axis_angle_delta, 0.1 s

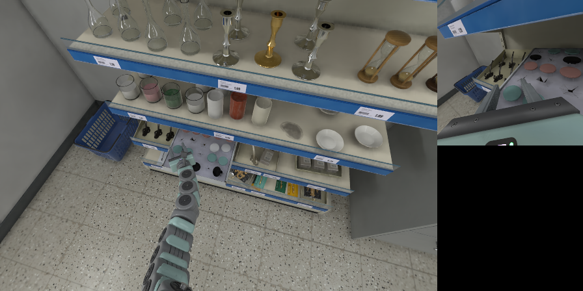R 326 602 558, 12 91 -40, 99 -13 1, 55. Base. Head 60 60. Camera 254 58 1457, 25 43 -87, 87 -50 0

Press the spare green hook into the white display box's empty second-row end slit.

position: -0.3 -2.4 2.7; gripper: 9.5
base: 0.0 0.0 0.0
